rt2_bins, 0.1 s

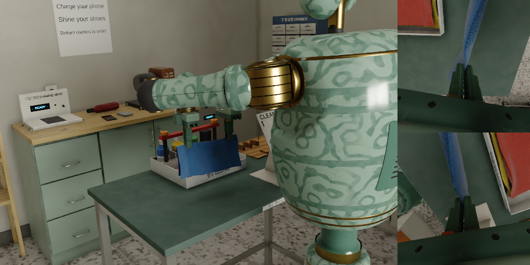R 484 -8 205, -1 0 -100, 98 -17 -1, 4. L 511 158 206, 1 1 -100, -99 17 -1, 4. Base. Camera -555 856 610, 79 -55 -27, -58 -81 -5

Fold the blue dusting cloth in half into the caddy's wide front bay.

0 131 128 128 128 128 135 255 127 130 129 128 128 135 255 128 128 128
